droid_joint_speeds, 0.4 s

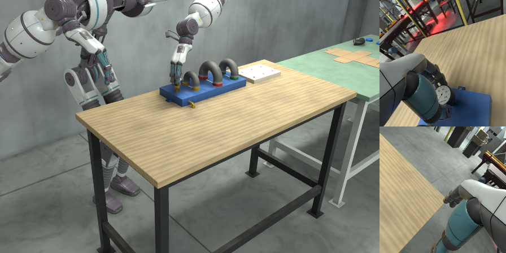R joints 1 62 53 132 74 -92 19, 461 -519 1130, 0 0 -100, 100 0 0, 119, tips 21 -14 152, 30 130 154, 6 130 155. L joints 125 44 -118 135 57 -37 38, 480 -12 952, 0 -1 -100, -38 92 -1, 43, tips 22 -27 153, 34 -90 155, 9 -90 154. Torso joints 472. Base. Camera 1453 -1442 1640, -47 74 -48, 84 54 2

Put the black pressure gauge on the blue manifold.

[0.00, 0.00, 0.00, 0.00, 0.00, 0.00, 0.00, 0.00, 0.000, 0.000, 0.000, 0.000, 0.000, 0.000, 0.000, 0.000, 0.000, -0.02, 0.01, 0.00, 0.00, -0.02, 0.00, 0.00, 0.77, 0.000, 0.004, 0.000, 0.000, 0.000, 0.000, 0.000, 0.000, 0.000, 0.000, 0.000, 0.000, 0.000]
